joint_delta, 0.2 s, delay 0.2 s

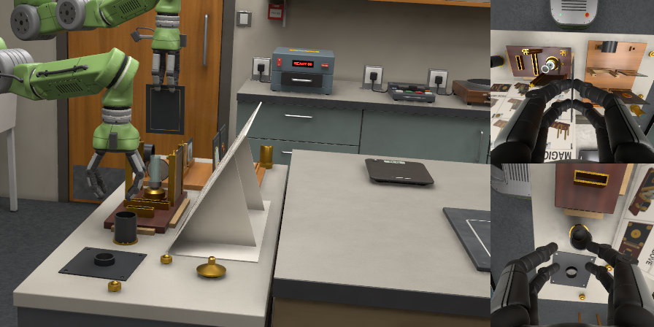R joints 23 -7 57 53 134 128 104, 487 -366 115, 0 0 -100, 99 13 0, 42, tips 19 -29 147, 18 29 147, -18 29 147, -18 -29 147. L joints -25 3 87 22 61 -149 -4, 511 -4 289, 0 0 -100, 0 100 0, 0, tips 18 6 146, 18 -6 146, -18 -6 146, -18 6 145. Torso joints 818. Base. Camera 863 -1706 543, -8 97 -25, 99 9 6

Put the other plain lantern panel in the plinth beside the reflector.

R500500500500500500500499t500500500i500500500m500500500r500500500 L483532472487493515507500t500471481i500542467m500540469r500462470 B500500500
